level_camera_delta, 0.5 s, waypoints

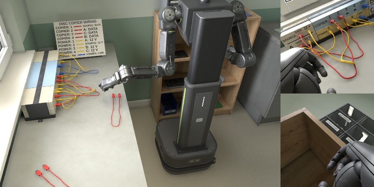R 422 846 1758, -43 49 76, -46 -84 28, 13, tips 14 21 90, 14 57 91, 6 37 62, -9 34 55, -18 32 51. L -200 901 1205, -16 92 35, 98 11 15, 13, tips 14 -21 91, 14 -57 92, 5 -37 62, -8 -34 56, -18 -33 50. Base. Camera 1783, 0 62 79, 100 -1 0

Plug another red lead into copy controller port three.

R500500500500500500501i500500500m500500500r500500500l500500500 L540503479498506486501t500500500i500500500m500500500r500500500l500500500 B500500500
